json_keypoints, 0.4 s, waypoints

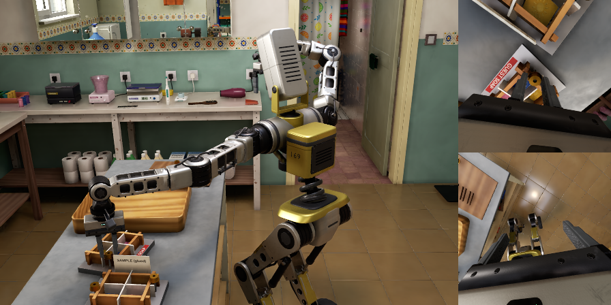R 356 -190 364, 0 0 -100, 0 -100 0, 110. L 60 782 75, 0 0 -100, 45 89 0, 29. Base. Camera -1089 1286 831, 71 -61 -35, -66 -75 -3
{"right": {"points": [355.9, -190.0, 483.6, 356.0, -125.0, 363.6, 355.9, -255.0, 363.6]}, "left": {"points": [59.9, 782.2, 195.5, 70.9, 804.1, 75.5, 48.9, 760.3, 75.5]}, "base": [0.0, 0.0, 0.000]}

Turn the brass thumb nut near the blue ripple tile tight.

{"left": {"points": [60.6, 782.0, 195.4, 51.7, 804.9, 75.4, 69.7, 759.3, 75.4]}, "base": [0.0, -0.1, 0.000]}
